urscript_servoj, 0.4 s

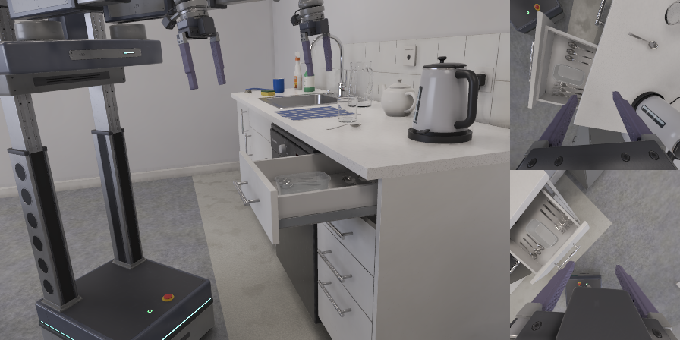R joints 0 101 101 0 -81 7, 690 -166 368, 15 0 -99, -11 -99 -2, 80. L joints 3 146 178 -4 -84 -24, 799 223 367, 11 7 -99, 35 93 11, 68. Torso joints 882. Camera 1278 -881 428, -53 80 -29, 84 54 -6
servoj([-0.0058, 0.101, 0.101, 0.0008, -1.4158, 0.1148]) # right
rq_move(0) # right
servoj([0.0491, 0.146, 0.178, -0.0699, -1.4608, -0.4119]) # left
rq_move(38) # left
set_torso([0.882])

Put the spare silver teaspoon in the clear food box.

servoj([0.1227, 0.100, 0.100, 0.0030, -1.2164, 0.1144]) # right
servoj([0.1069, 0.134, 0.165, -0.1572, -1.3200, -0.9174]) # left
rq_move(60) # left
